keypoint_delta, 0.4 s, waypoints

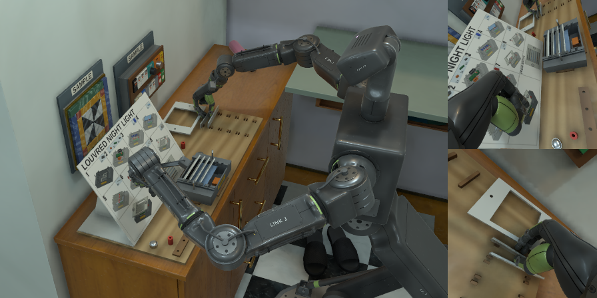R -49 1145 1723, 16 99 -6, -93 17 33, 8, tips 15 35 124, 24 59 125, 6 58 125, -10 40 66, -21 39 59. L -186 1037 1154, 0 100 0, 18 0 -98, 0, tips 21 -44 80, 18 -46 124, 6 -44 74, -10 -40 66, -23 -39 60. Base. Camera 1181, 1 61 80, 100 -2 0

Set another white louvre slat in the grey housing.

R499501500493502502508499497t501507499i500492499m500495500r500500500l500500500 L500500500500500500500500500t501499500i500498500m500501500r500500500l500500500 B500500500
